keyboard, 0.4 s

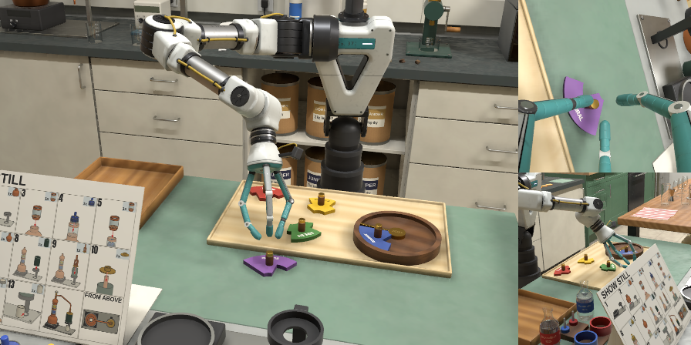R 24 674 1093, 6 76 -64, -83 -32 -45, 36, tips 0 -24 199, 21 12 199, -21 12 200. Camera 1516, 0 43 90, 100 -1 0

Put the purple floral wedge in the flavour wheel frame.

> d2 f12 s5 x1
